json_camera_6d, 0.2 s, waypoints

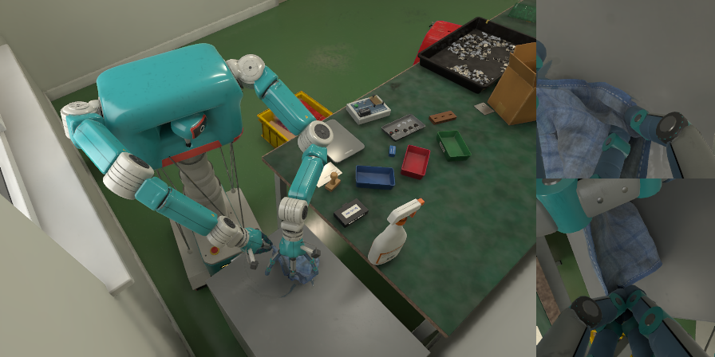R -1 222 1117, 61 33 72, -73 -13 67, 0, tips 0 -4 124, 6 0 127, 0 4 127, -7 0 128. L 73 290 1057, 0 93 36, 2 36 -93, 0, tips 0 9 125, 75 0 122, 0 -3 127, -75 0 122. Camera 1756, -5 -62 -79
{"right": {"position": [-0.001, 0.222, 1.117], "rotation": [-0.318, 0.934, -0.165, -0.728, -0.129, 0.673], "gripper": 0.000, "thumb": [0.000, -0.004, 0.124], "index": [0.006, 0.000, 0.127], "middle": [0.000, 0.004, 0.127], "ring": [-0.007, 0.000, 0.128]}, "left": {"position": [0.073, 0.290, 1.057], "rotation": [1.000, -0.009, 0.016, 0.018, 0.359, -0.933], "gripper": 0.000, "thumb": [0.000, 0.009, 0.125], "index": [0.075, 0.000, 0.122], "middle": [0.000, -0.003, 0.127], "ring": [-0.075, 0.000, 0.122]}}

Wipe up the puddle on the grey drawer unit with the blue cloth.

{"right": {"position": [-0.001, 0.222, 1.117], "rotation": [-0.318, 0.934, -0.165, -0.728, -0.128, 0.673], "gripper": 0.000, "thumb": [0.000, 0.027, 0.098], "index": [-0.041, 0.000, 0.083], "middle": [0.000, -0.043, 0.083], "ring": [0.040, 0.000, 0.082]}, "left": {"position": [0.073, 0.291, 1.057], "rotation": [1.000, -0.009, 0.016, 0.018, 0.358, -0.934], "gripper": 0.000, "thumb": [0.000, -0.024, 0.099], "index": [0.076, 0.000, 0.121], "middle": [0.000, 0.043, 0.082], "ring": [-0.075, 0.000, 0.122]}}
